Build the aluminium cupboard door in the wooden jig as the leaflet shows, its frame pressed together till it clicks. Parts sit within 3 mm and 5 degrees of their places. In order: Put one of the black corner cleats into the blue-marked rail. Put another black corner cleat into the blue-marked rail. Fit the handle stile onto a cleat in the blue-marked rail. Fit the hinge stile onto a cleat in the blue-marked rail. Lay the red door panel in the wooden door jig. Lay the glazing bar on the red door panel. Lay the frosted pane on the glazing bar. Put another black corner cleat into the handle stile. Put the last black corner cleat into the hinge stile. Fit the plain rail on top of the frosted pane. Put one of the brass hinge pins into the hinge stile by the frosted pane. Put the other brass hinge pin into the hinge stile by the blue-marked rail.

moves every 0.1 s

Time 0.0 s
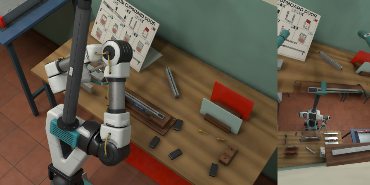C552 R462833548579519558558509419175t500404700i583548700m417548700e471760496

R499499499
R499497499t500506500i495497500m505497500
R499493499t500512500i490494500m510494500
R499492500t500512500i490494500m510494500
R499493500t500511500i491495500m509495500
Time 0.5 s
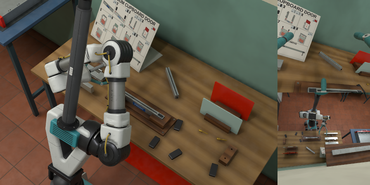C552 R462832548579519558558509419157t500415700i574542700m426542700e471760495

Rt500511500i490495500m510495500
Rt500511500i491495500m509495500
Rt500511500i491495500m509495500
Rt500511500i491494500m509494500
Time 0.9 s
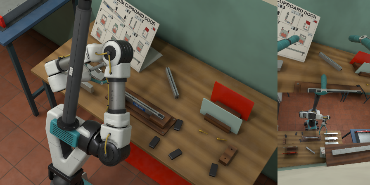C552 R462831548579519558558509419130t500429700i562536700m438536700e471759495

R499499499t500511500i491494500m509494500
Rt500511500i490494500m510494500
Rt500511500i490495500m510495500
R498498498t500511500i490495500m510495500
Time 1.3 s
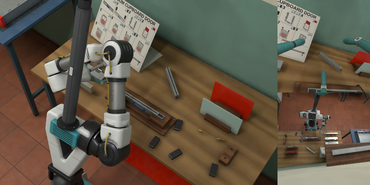C552 R462831548579519558558509419105t500442700i552529700m448529700e471759495

Rt500512500i490494500m510494500
Rt500512500i490494500m510494500
Rt500512500i490494500m510494500
Rt500512500i490494500m510494500
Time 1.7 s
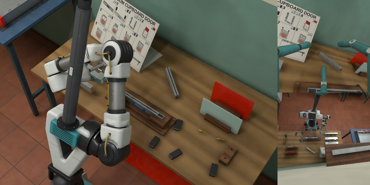C552 R461831548579519558558509419072t500460700i537522700m463522700e471759495

Rt500512500i489494500m511494500
Rt500506500i490494500m510494500
Rt500504500i495497500m505497500
Rt500505499i495497499m505497499
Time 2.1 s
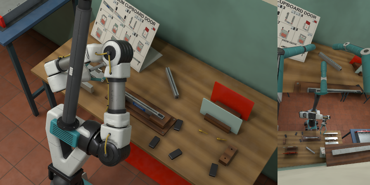C552 R461831548579519558558509419046t500470700i526515700m474515700e471759495

R499496499t500501500i499499500m501499500
R498492499e500494498
R498486498501500499500e500489495
R498480498e498483493
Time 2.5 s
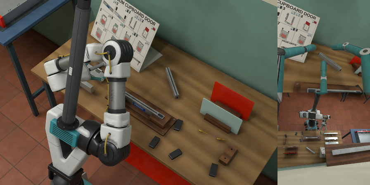C552 R461829548579519558558509419044t500472700i525514700m475514700e471757494

R498476498e499479491
R499471499e500474488
R498466498e501471486
R499465498e501470486
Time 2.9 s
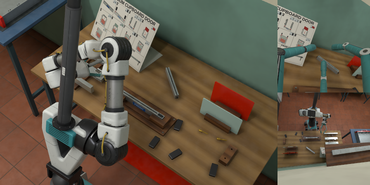C552 R461822547579518559558509419044t500472700i525514700m475514700e470750490

R499465499e500468485
R499467499e498469487
R498467499e497468487
R499468499e497469488
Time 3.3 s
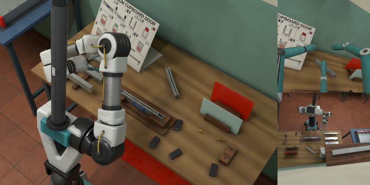C552 R461811547579518558558509419044t500472700i525514700m475514700e469740486

R499467500e498468487
R499469500e498470489
R499469500e498470489
R499469500e498470489
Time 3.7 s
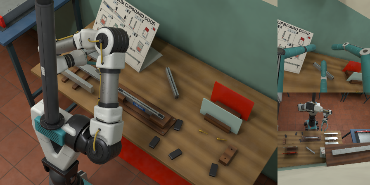C552 R461800547579518558558509419044t500472700i525514700m475514700e468730482

R499469500e498471490
R499470500e498472491
R499471500e498473492
R499473500e498473493
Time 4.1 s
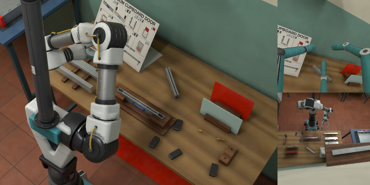C552 R461792547579518558558509419044t500472700i525514700m475514700e467721479

R499471500e499472493
R499469500e499471493
R499469500e499471493
R499471500e499472494
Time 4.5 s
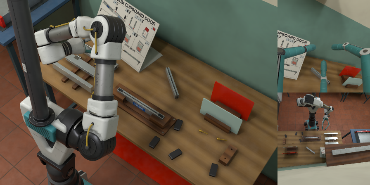C552 R461782547579518558558509419044t500472700i525514700m475514700e466712476

R499472500e500473495
R500471500e500473495
R499471500e501473496
R499471500e500473496
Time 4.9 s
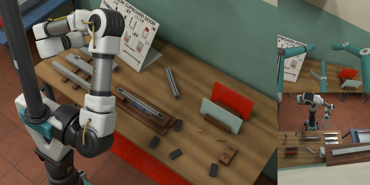C552 R461774547579518558558509419044t500472700i525514700m475514700e465704475

R499472500e501473497
R499471500e501473497
R499472500e501473497
R499471500e502474497
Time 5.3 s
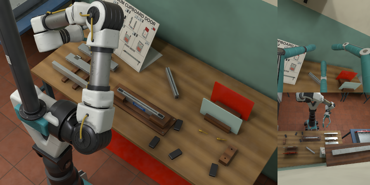C552 R461765547579518558558509419044t500472700i525514700m475514700e465696474

R499473500e502475498
R499474500e502475499
R499473500499500500500e502474499
R499473500e503474500
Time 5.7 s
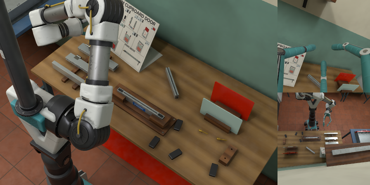C552 R461757548579518558558509419044t500472700i525514700m475514700e465688473

R499474500e503475502
R499479500e502478504
R499483500e502484503
R498489500e503491503
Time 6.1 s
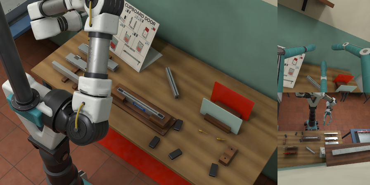C552 R462750548579519558558508419044t500472700i525514700m475514700e466681474

hold
hold
hold
hold
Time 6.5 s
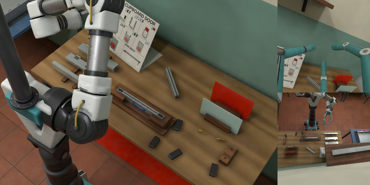C552 R461749548579519558558508419044t500472700i525514700m475514700e466680474

R499498499
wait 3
R499500499499500501500
R500504499498500502500
R502510499495499504500
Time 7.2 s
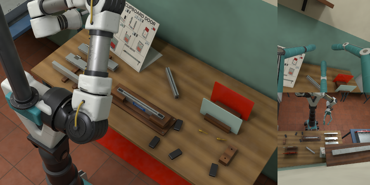C552 R462750548579520558558508419044t500472700i525514700m475514700e467680474

R504516498493498506500
R505523498490497509500
R506529496487497511500
R506535494484496513500
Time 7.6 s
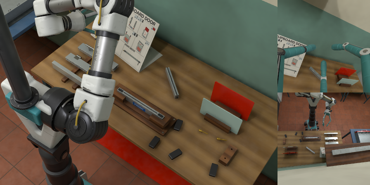C552 R463758547575534557559505420044t500472700i525514700m475514700e474682474

R505540492483495516500e542514497
R503544489481494519500e548517495
R500548486480493522500e553521493
R497551482479491524500e558527491
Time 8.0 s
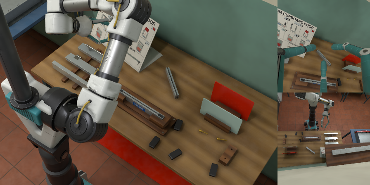C552 R464774544562558553563502423044t500472700i525514700m475514700e487687473

R493552479480490527500e563532488
R489551475480489529500e566537484
R484548472482489532500e568542479
R480544470483488535500e567547474
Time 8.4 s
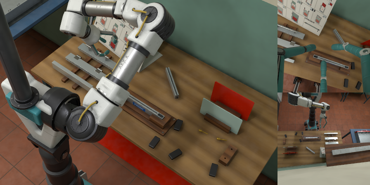C552 R460790537538581545570507429044t500472700i525514700m475514700e505697468

R476538469486488537500e568553468
R474530469489489539500e567556461
R472521470492490540500e564559455
R473511472496492541500e561560447
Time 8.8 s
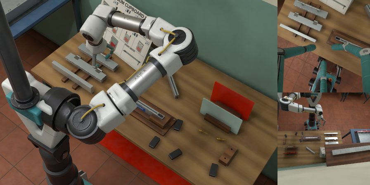C552 R448802526493593536570530436044t500472700i525514700m475514700e525712458

R477502475500495541500e556561440
R482493479503497542500e550561433
R486484483506500542500e545562427
R490473487510502544500e537563422
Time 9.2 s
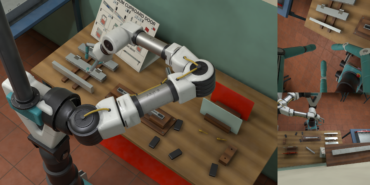C552 R440799520453580538553560440044t500472700i525514700m475514700e540730439

R494462494514504545500e528564421
R503454505517507543500e521561423
R518453516519511538500e512557430
R537459527520517532500e506549435
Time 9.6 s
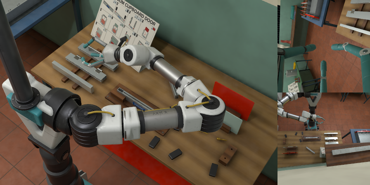C552 R438786520430549551521583449044t500472700i525514700m475514700e547747417

R557473533518524525500e502543437
R576490534515530518500e498537438
R592509531510534510500e496531438
R603528523504536504500
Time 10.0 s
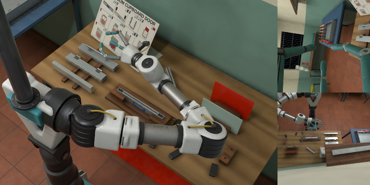C552 R464779533442522578487593464044t500472700i525514700m475514700e547757399

R608546512498537498500e491520444
R608561499492535494500e490514447
R604572485487533490500e490507450
R597580472483529488500e490502453
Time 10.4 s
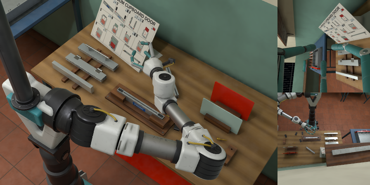C552 R499797533474531592479591464044t500472700i525514700m475514700e544762383

R588583460479525486500e490498458
R578582451477521487500e490495462
R567578444475517487500e491492468
R555573440475514489500e492490471
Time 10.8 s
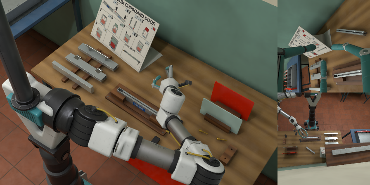C552 R525824517499553584481583447044t500472700i525514700m475514700e541761371

R545565439475511490500e492492474
R535557441477508492500
R527547445479505493500
R520538453482503495500
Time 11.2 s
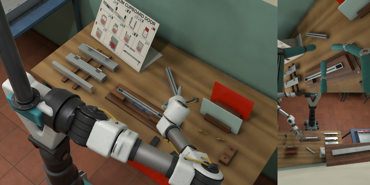C552 R537843498511571569482570431044t500472700i525514700m475514700e539758365

R515529461486502496500
R509520472490502497500
R505512482493501498500
R501505491496501499500
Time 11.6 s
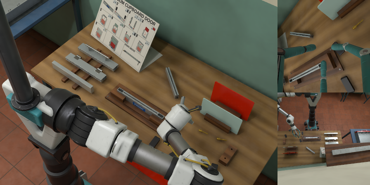C552 R540850489514578561482562424044t500472700i525514700m475514700e538756362

hold
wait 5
R498498500
hold
hold
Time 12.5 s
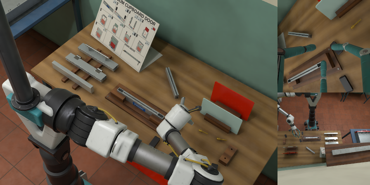C552 R540850488514579560482561423044t500472700i525514700m475514700e538756362

hold
R498509499
R498520498
R497535497
R497545496
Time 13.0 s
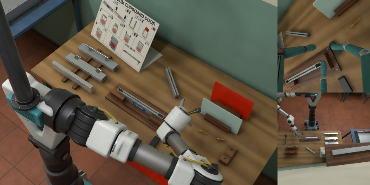C552 R540855488514579560482561423044t500472700i525514700m475514700e538758363

R497547497
R497544499
R498534502
R499523504
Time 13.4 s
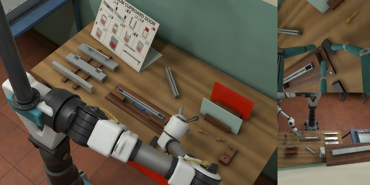C552 R540869488514579560482561423044t500472700i525514700m475514700e538766367

R499513503
hold
hold
hold
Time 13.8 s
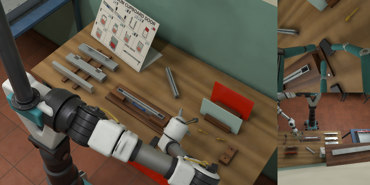C552 R540873488514579560482561423044t500472700i525514700m475514700e538768368

hold
R500508505
R501517510
R501525515
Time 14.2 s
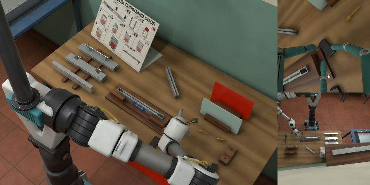C552 R540876490514579560482561423044t500472700i525514700m475514700e538770369

R501527516
R500523513500500500500
R499518510
R499511507
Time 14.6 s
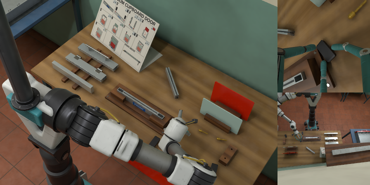C552 R541883494514579560482561423044t500472700i525514700m475514700e538777374

R500507504
R503503501
R506501499
R506501499
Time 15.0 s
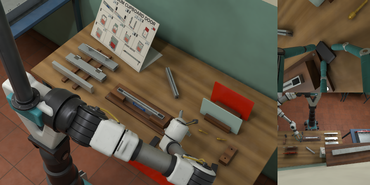C552 R542885495514579560482561423044t500472700i525514700m475514700e537778375

R503501499
R498502500
R496503500
R496502500
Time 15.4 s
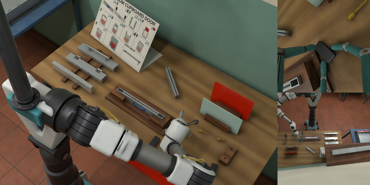C552 R542886495514579560482561423044t500472700i525514700m475514700e537778376

hold
R498499500
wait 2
Rt500513500i480489497m520489497
hold
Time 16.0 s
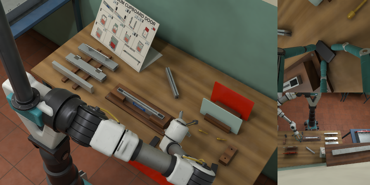C552 R542886495514579560482561423043t500472700i524514700m476513700e537779376

Ri480489497m520489497
Ri475492494m525491494
Rm525494493
Ri475496493m524496493
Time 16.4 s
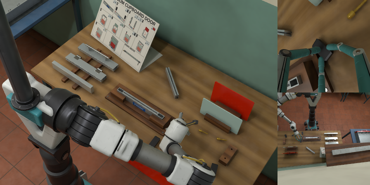C552 R542886495514579560482561423022t500484700i518503701m482503701e537779376

Rm524498493
hold
Rm524497493
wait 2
R499496500
R499492500
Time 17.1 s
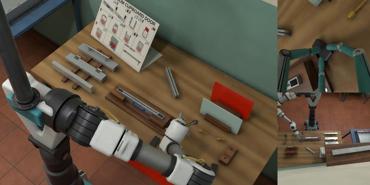C552 R542886495514579560482561423022t500485700i518504701m482503701e537779376

R499486500
R499481499
R498473499
R498464501500501501500
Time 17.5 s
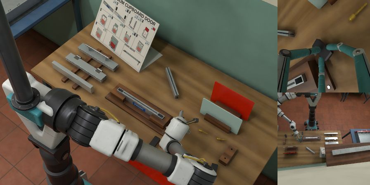C552 R542882495514579560482561423022t500485700i518504701m482503701e538776375

R497450506502510506500
R496436513504520512500
R493428521505527517500
R491424527506530519500
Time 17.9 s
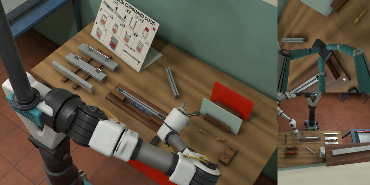C552 R542867497515578560469562428022t500485700i518504701m482503701e539769372

R488425531506531519500
R485426534507532520500
R481427537508533520500
R478429539509535521500
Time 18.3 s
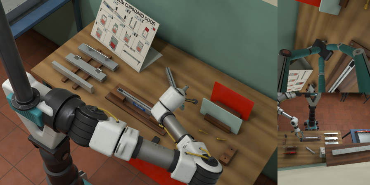C552 R539845507519577560436556448022t500485700i518504701m482503701e541768377

R473432541510537523500
R468436542511539525500
R463443542512540526500
R460450541514541526500
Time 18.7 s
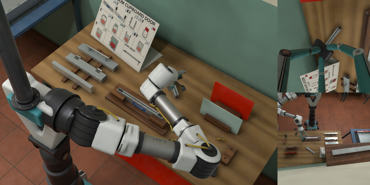C552 R532824519524576561410541485022t500485700i518504701m482503701e543774392

R456460538515542527500
R453469535516542527500
R450481531516542527500
R448491528517542527500
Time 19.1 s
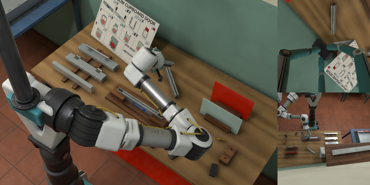C552 R518812533531573561407509536022t500485700i518504701m482503701e539785414

R446503524518541527500
R444512520519541527500e452552548
R442524516519541527500e445556538
R440533512520540527500e438558529
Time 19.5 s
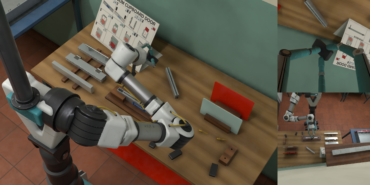C552 R505813540536571560429479567022t500485700i518504701m482503701e525800431

R440544508521540527500e433561516
R441552503521539526500e430560503
R444559499521537525500e431556491
R447563496521534524500e433550481
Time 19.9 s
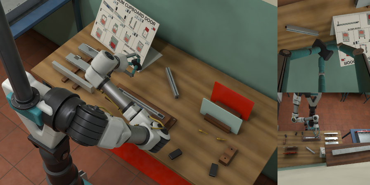C552 R488827543541569560471448580022t500485700i518504701m482503701e504819436

R451567494520532522500e437544473
R456568492520530521500e442538469
R464564492518527519500e450530469
R472557492516523516500e460523471
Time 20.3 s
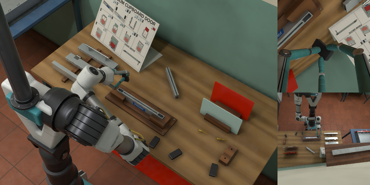C552 R472850542547566559517428568022t500485700i518504701m482503701e485832428

R481545494513517513500e471515477
R488533496510513509500e481510483
R494519498506508506500
hold
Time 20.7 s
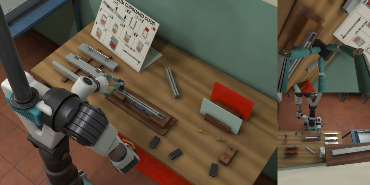C552 R468861540549564559534424555022t500485700i518504701m482503701e477836423

hold
hold
R498500499
hold
hold
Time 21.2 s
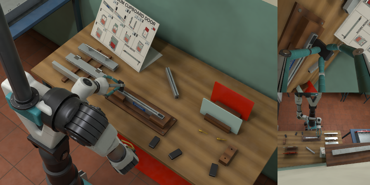C552 R468863540549564559537424553022t500485700i518504701m482503701e477836422

R498504499502499498500
R497508499503499497500
R496511498
R497511498
